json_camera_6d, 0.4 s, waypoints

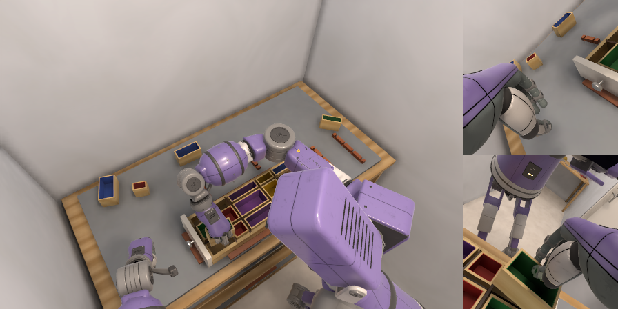R -30 251 984, 6 60 79, 60 61 -51, 0, tips 17 43 122, 22 58 124, 4 55 121, -10 40 66. L -234 308 909, 0 59 81, 32 77 -56, 20, tips 14 -29 124, 21 -66 126, 4 -62 126, -10 -40 66. Base. Camera 1104, 0 -58 -81
{"right": {"position": [-0.030, 0.251, 0.984], "rotation": [0.799, -0.508, 0.323, 0.599, 0.614, -0.514], "gripper": 0.000, "thumb": [0.017, 0.043, 0.122], "index": [0.022, 0.058, 0.124], "middle": [0.004, 0.055, 0.121], "ring": [-0.010, 0.040, 0.066]}, "left": {"position": [-0.234, 0.308, 0.909], "rotation": [0.947, -0.260, 0.187, 0.320, 0.767, -0.555], "gripper": 0.020, "thumb": [0.014, -0.029, 0.124], "index": [0.021, -0.066, 0.126], "middle": [0.004, -0.062, 0.126], "ring": [-0.010, -0.040, 0.066]}, "base": [0.000, 0.000, 0.000]}

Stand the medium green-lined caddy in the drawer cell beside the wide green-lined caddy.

{"right": {"position": [-0.029, 0.268, 0.986], "rotation": [0.688, -0.608, 0.396, 0.723, 0.524, -0.451], "gripper": 0.000, "thumb": [0.019, 0.058, 0.114], "index": [0.021, 0.051, 0.121], "middle": [0.004, 0.049, 0.118], "ring": [-0.010, 0.040, 0.066]}, "left": {"position": [-0.234, 0.309, 0.910], "rotation": [0.947, -0.261, 0.186, 0.320, 0.767, -0.556], "gripper": 0.019, "thumb": [0.014, -0.029, 0.124], "index": [0.021, -0.066, 0.126], "middle": [0.004, -0.062, 0.126], "ring": [-0.010, -0.040, 0.065]}, "base": [0.000, 0.000, 0.000]}
